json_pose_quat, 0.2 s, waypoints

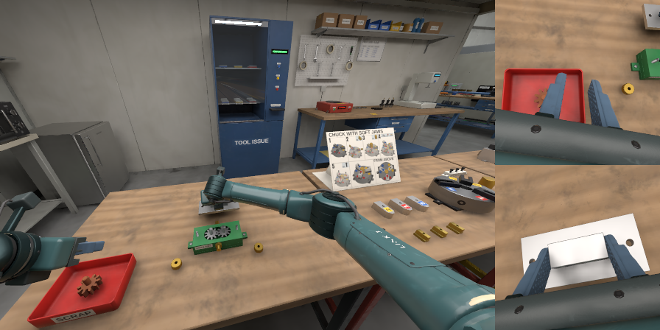R 656 -14 65, 64 0 -77, 0 -100 0, 68. L 438 285 167, 65 -14 -75, -21 -98 0, 30. Base. Camera 119 -19 506, 87 -18 -46, -21 -98 0
{"right": {"position": [0.656, -0.014, 0.065], "rotation": [0.002, 0.940, -0.001, 0.342], "gripper": 0.068}, "left": {"position": [0.438, 0.285, 0.167], "rotation": [0.037, 0.929, -0.100, 0.353], "gripper": 0.030}, "base": [0.000, 0.000, 0.000]}

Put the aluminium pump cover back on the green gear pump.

{"right": {"position": [0.647, -0.013, 0.104], "rotation": [0.002, 0.939, -0.001, 0.344], "gripper": 0.058}, "left": {"position": [0.437, 0.285, 0.166]}}
